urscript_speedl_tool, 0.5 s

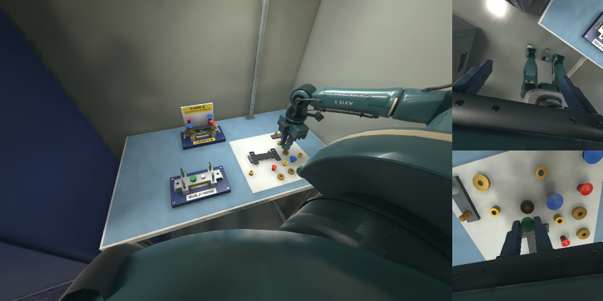R 241 424 448, 0 100 0, 29 0 -96, 21. L -332 142 20, 0 100 0, 82 0 57, 110. Base. Head -34 46. Camera 478, 0 71 70, 100 0 0

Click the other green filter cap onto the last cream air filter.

speedl(in_tool([-0.232, 0.031, -0.047, 0.01, -0.01, 0.00]), a=5) # right
rq_move(255) # right
speedl(in_tool([0.000, 0.000, 0.000, 0.00, 0.00, 0.00]), a=5) # left
rq_move(0) # left
set_base([0.000, 0.000, 0.000])
set_head([0.00, 0.00])
